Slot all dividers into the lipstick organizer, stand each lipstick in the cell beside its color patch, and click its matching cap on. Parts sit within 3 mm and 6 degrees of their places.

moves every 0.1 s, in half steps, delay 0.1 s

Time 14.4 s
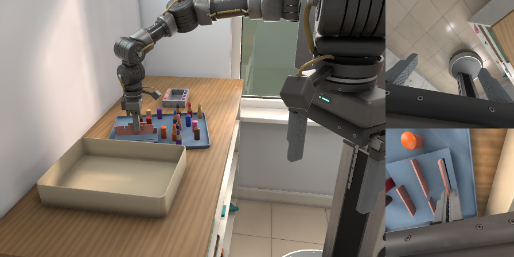C527 R445644540499600500504500400002e490549572 L540568343500600500457500590110e600492354

R513424545502486499500e516440546
R523452578500476500500e528448571
R530476597499466498500
R534492606499462498500
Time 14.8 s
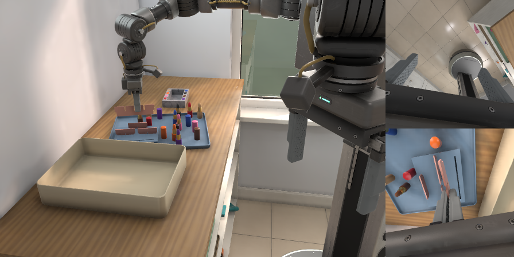C527 R447631550499600500516500401002e495539585 L539568343500600500457500590110e600492354

R531498605499460498500
R531500605500460500500
R531498603500458500500
R533500604502460499500
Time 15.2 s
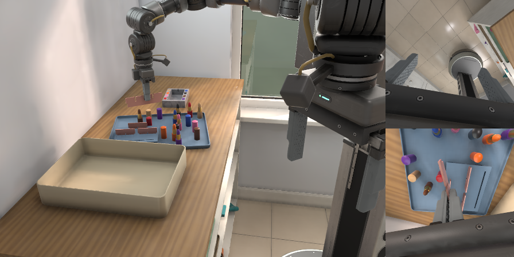C527 R454630571500600499542500409002e504539600 L539568343500600500457500590110e600492354

R532500607502460499500
R531500605501460502500
R532500607500458500500
R532500607500458500500
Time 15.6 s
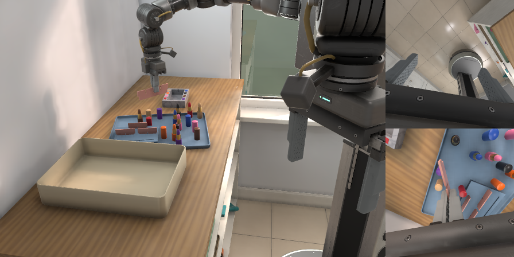C527 R460630591500600500566500425002e515540612 L540568343500600500457500590110e600492354

R531498605502460499500
R532498607503460501500
R531498603501460502500
R532500607500458500500
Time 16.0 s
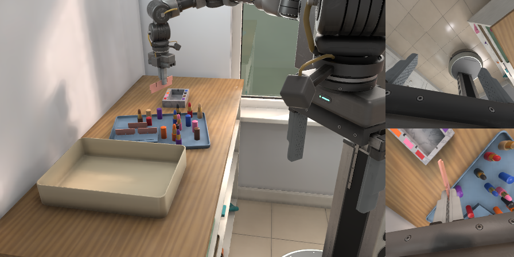C527 R466630612500600500584500446002e524541620 L540568343500600500457500590110e600492354

R532502607500458500500
R531504605502458499500
R532508602502460499500
R528526589503464501500
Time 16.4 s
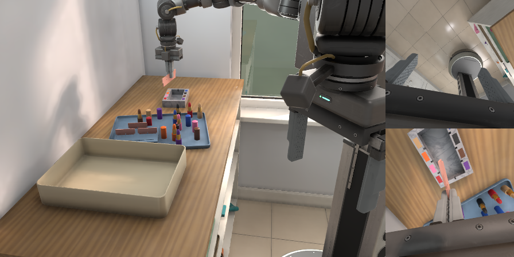C527 R473631633500600500596500472002e529543623 L540568343500600500457500590110e600492354

R521556565501472502500
R510572535501482502500
R503568514
R498548501
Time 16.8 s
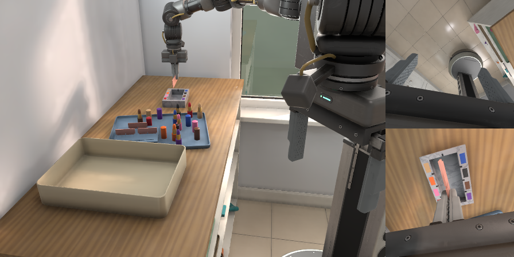C527 R476641645500600500599500489002e527546622 L540568343500600500457500590110e600492354

R499528498
R499512498500500500500
hold
hold
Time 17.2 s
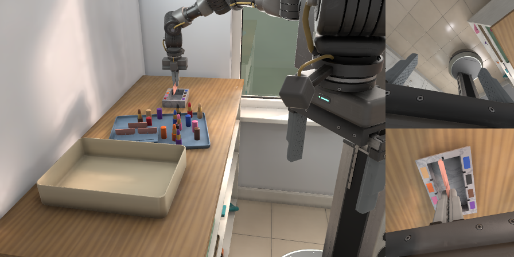C527 R476647645500600500599500489002e525547621 L540568343500600500457500590110e600492354

hold
hold
R502506499
R502514499
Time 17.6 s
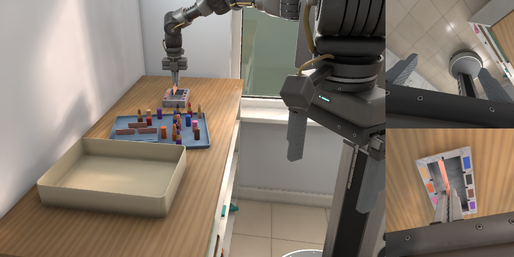C527 R476647645500600500599500489002e525547621 L539568343500600500457500590110e600492354

R501522497
R499524498
R500522500
R500514500
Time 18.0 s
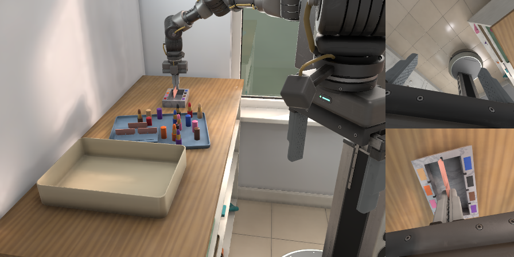C527 R476652645500600500599500489002e524549619 L539568343500600500457500590110e600492354

R500506500
hold
hold
hold
R500500500
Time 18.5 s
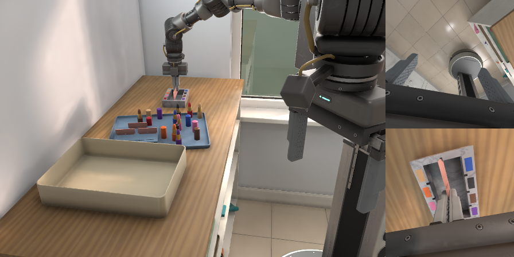C527 R476653645500600500599500489002e524549619 L540568343500600500457500590110e600492354

R500508500
R500518500
R500524500
R500520500
R500512500
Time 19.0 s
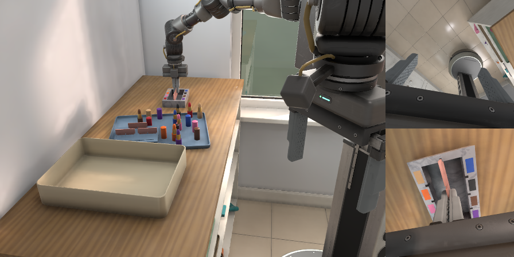C527 R476656645500600500599500489002e522552618 L540568343500600500457500590110e600492354

hold
hold
hold
hold
R500502500
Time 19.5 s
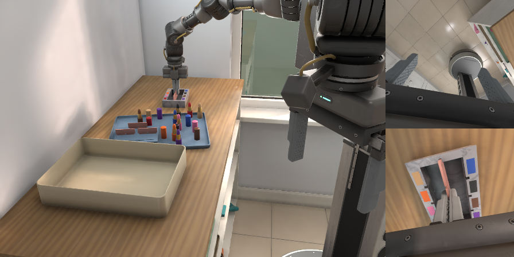C527 R476657645500600499599500489002e522552618 L540568343500600500457500590110e600492354

R498502501
hold
hold
R502502499
hold
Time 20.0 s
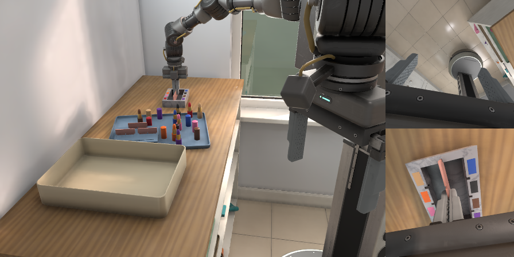C527 R476657645500600500599500489002e522552618 L540568343500600500457500590110e600492354

hold
hold
R500508500
R502514499
R502512499
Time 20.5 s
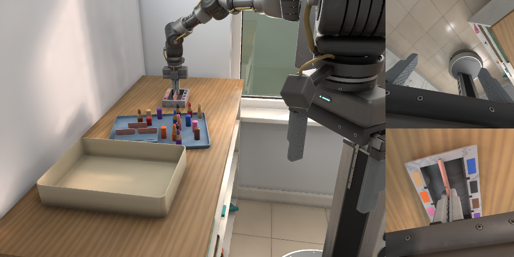C527 R476658645500600500599500489002e521553617 L540568343500600500457500590110e600492354

hold
hold
R502500499500500500511
hold
hold
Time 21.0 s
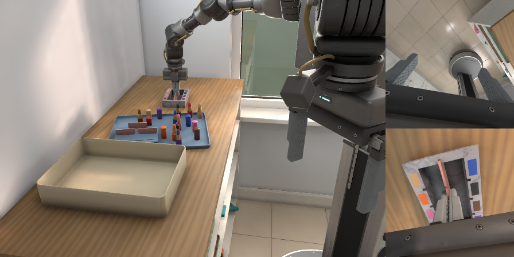C527 R476659645500600500599500489005e522553617 L540568343500600500457500590110e600492354

R500500500
R500498500
R500486500
R500470500
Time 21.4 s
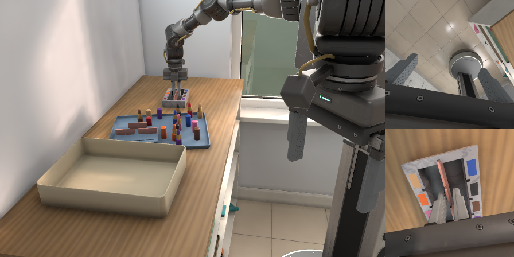C527 R476659645500600500599500489013e522552617 L540568343500600500457500590110e600492354

R500444500
R500424500
R501416497500498500500
R501420493500492500500
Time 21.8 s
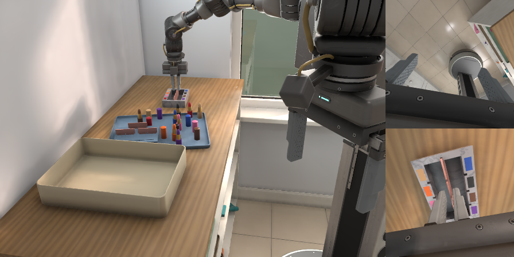C527 R476647645500600500599501489013e527547622 L539568343500600500457500590110e600492354

R494436470499480498500
R487456446499468498500
R482476427500460500500
R481488420500460500500
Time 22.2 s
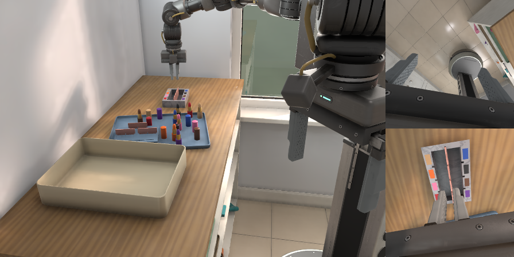C527 R474636638500600500600500504013e530544624 L540568343500600500457500590110e600492354

R483496419500460500500
R482498418499460498500
R483500419499460498500
R480500418500458500500
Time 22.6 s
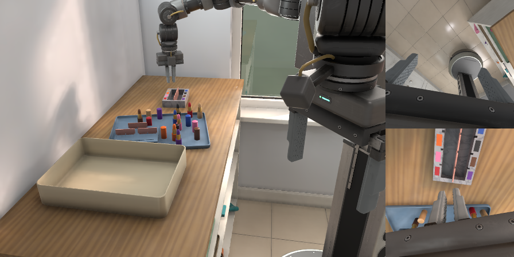C527 R471635622500600500595500531013e527543622 L540568343500600500457500590110e600492354

R481500420500460500500
R482500418500460500500
R483500419500460500500
R483500419500460500500
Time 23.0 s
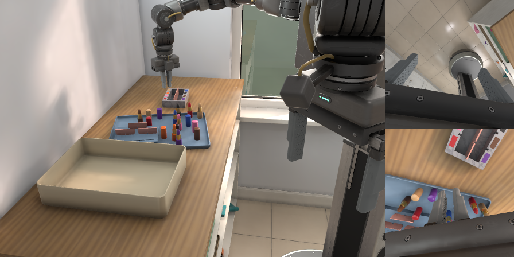C527 R467635606500600501583500556013e521543618 L540568343500600500457500590110e600492354

R481498420497460499500
R481498420497460499500
R481500420500460500500
R482500418500460500500
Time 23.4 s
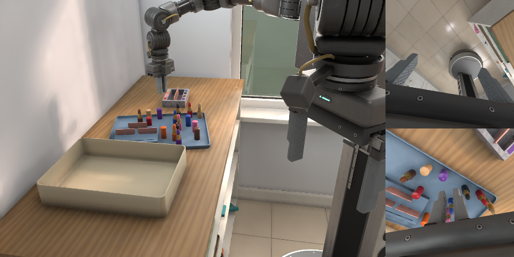C527 R463635590500600500564500577013e514543611 L540568343500600500457500590110e600492354

R482500418500460500500
R483500419500460500500e460490455
R483500419500460500500
R482500422500460500500
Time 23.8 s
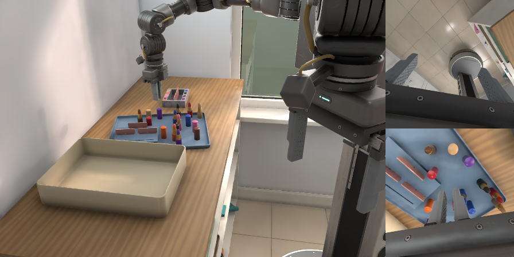C527 R460635574500600501540499592013e506541602 L540568343500600500457500590110e600492354

R482504422500460500500
R482510422500460500500
R484518432500460500500
R488526444498462501500
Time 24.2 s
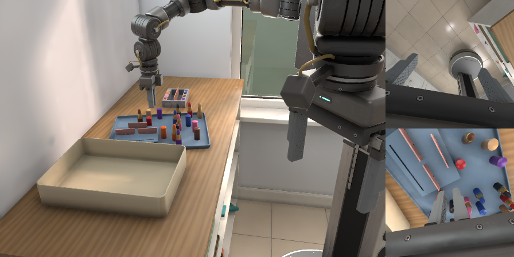C527 R456636558500600501514499599013e498542591 L540568343500600500457500590110e600492354

R493528468498472501500
R498522487500484500500
R500512500
hold
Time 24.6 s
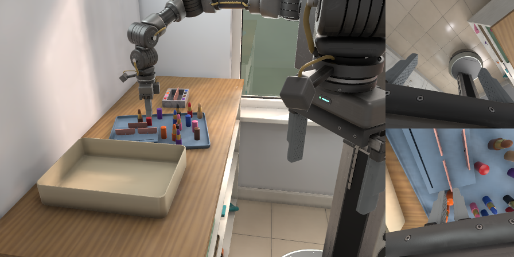C527 R455641552500600501496499600013e496544587 L539568343500600500457500590110e600492354

hold
hold
R501530497
R501560497
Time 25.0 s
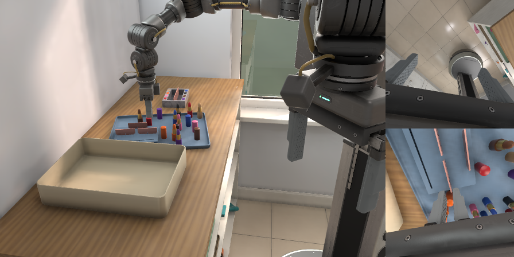C527 R455642552500600500496500600013e496545587 L540568343500600500457500590110e600492354

R502580499
R500574500
R500556500
R500534500
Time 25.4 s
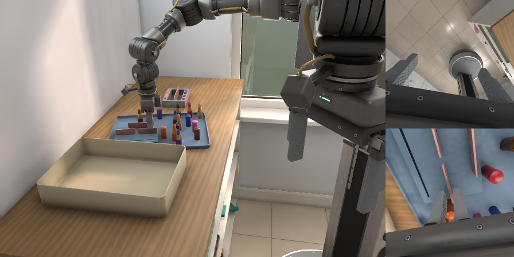C527 R455656552500600501496499600013e495553583 L539568343500600500457500590110e600492354

R500512500
hold
hold
hold
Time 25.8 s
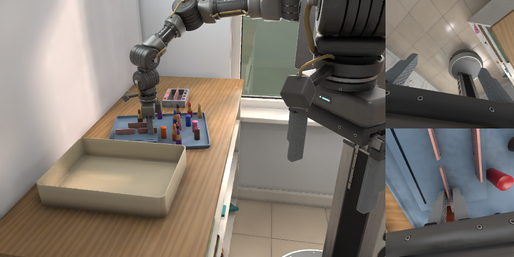C527 R455659552500600500496500600013e495554583 L540568343500600500457500590110e600492354

hold
R500500500500498500487
hold
hold
hold
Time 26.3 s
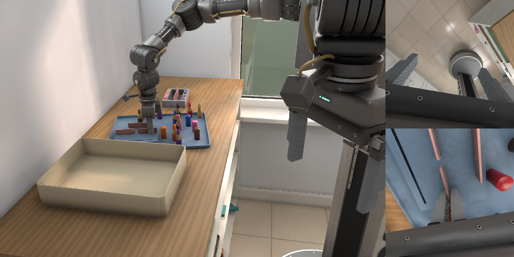C527 R455659552500600500496499600002e495554583 L540568343500600500457500590110e600492354

hold
hold
R500492500e501490502
R500480500e499480503
R500458500
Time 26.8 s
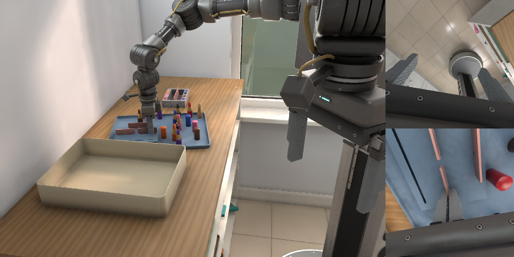C527 R455658552500600500495500600002e495552583 L539568343500600500457500590110e600492354

R502434499
R503412501
R504396507499502498500
R509410531
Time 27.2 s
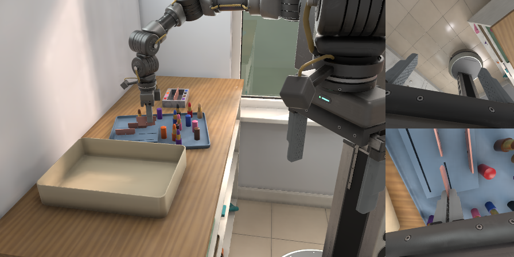C527 R455642553499600500496500600002e496543588 L540568343500600500457500590110e600492354

R518440569500504500500
R527472600500506500500
R529490613500506500500
R529498613499506498500
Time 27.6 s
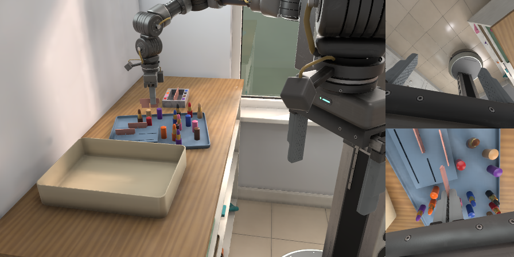C527 R460633569499600500499500600002e505540602 L540568343500600500457500590110e600492354

R529500613
R528500611502504499500
R530500610503506501500
R530500612
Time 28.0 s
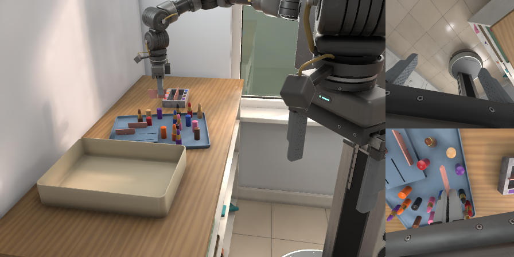C527 R465633591500600500502500600002e517541614 L540568343500600500457500590110e600492354

R529500613500506500500
R528500611500506500500
R530500612500506500500
R530500610500506500500
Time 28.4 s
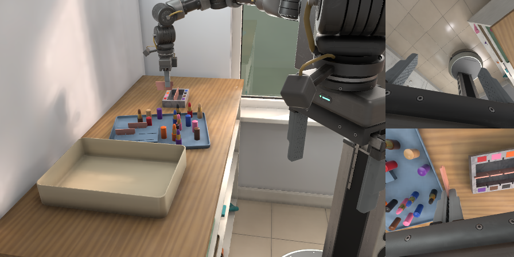C527 R471633614500600500506500600002e527543622 L540568343500600500457500590110e600492354

R528500611
R528500611502504499500
R528502611503506501500
R527514605
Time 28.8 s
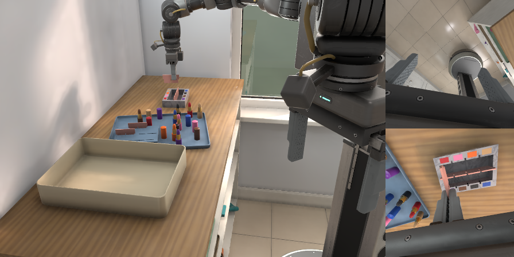C527 R476634636500600499510501600002e533545625 L540568343500600500457500590110e600492354

R525536592
R517550567502502499500
R508554534
R501542506
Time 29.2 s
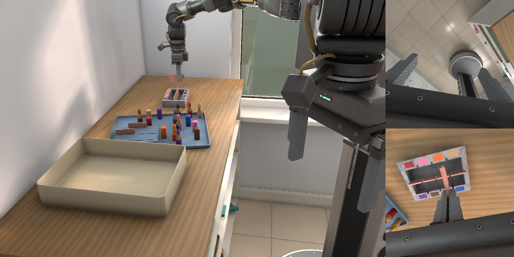C527 R480642650500600500511500599002e530547624 L540568343500600500457500590110e600492354

R501528497
R499512498
hold
hold
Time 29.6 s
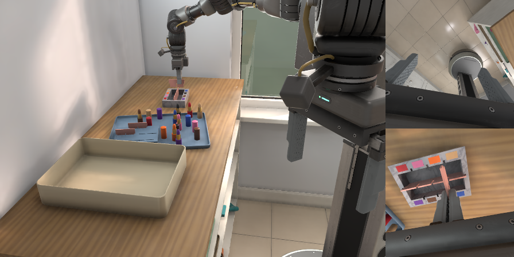C527 R480646650500600500511500599002e529548623 L540568343500600500457500590110e600492354

hold
R499508498
R502518499
R502528499
R501530502
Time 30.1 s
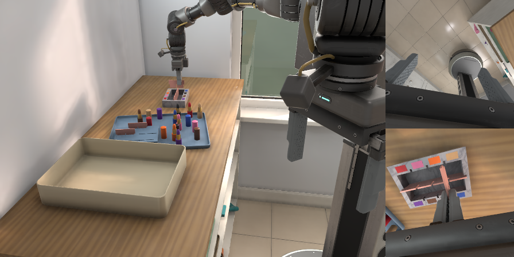C527 R480648650500600500512500599002e528549622 L540568343500600500457500590110e600492354

R500526500
R500516500
R500508500
hold
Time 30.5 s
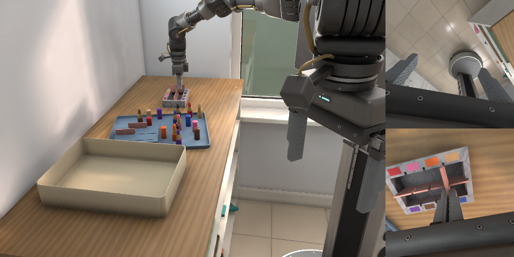C527 R480653650500600500512500599002e526550621 L539568343500600500457500590110e600492354

hold
hold
R500512500
R500524500
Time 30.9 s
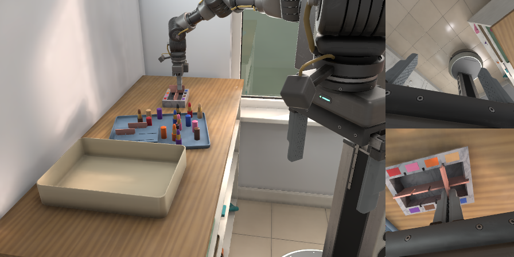C527 R480654650500600500512500599002e526550621 L540568343500600500457500590110e600492354

R500524500
R500516500
R502508499
hold
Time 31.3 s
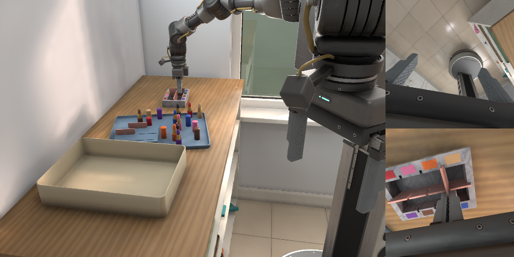C527 R480657650500600500512500599002e525552620 L539568343500600500457500590110e600492354

hold
R500498500
hold
R500504500
R500512500
R500514500
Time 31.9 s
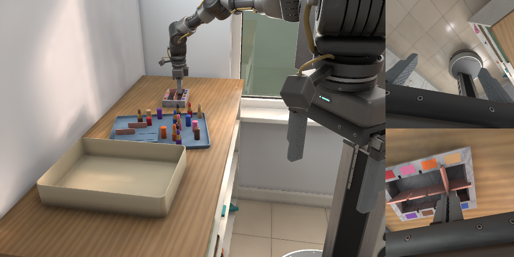C527 R480658650500600500511500599002e524553619 L540568343500600500457500590110e600492354

hold
hold
hold
R500502500500500500511
hold
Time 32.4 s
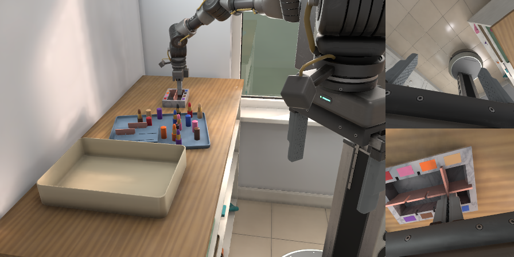C527 R480659650500600500512500599002e524553619 L540568343500600500457500590110e600492354

hold
R500500500
R500492500
R502478499
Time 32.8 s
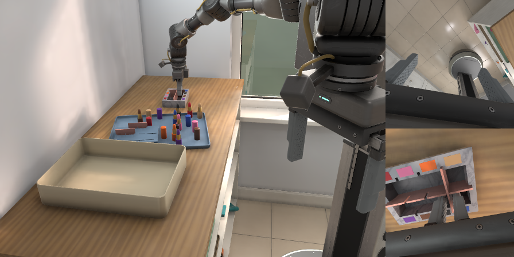C527 R480660650500600500512500599013e524553619 L539568343500600500457500590110e600492354

R500456500
R500432500
R497416495
R495404485
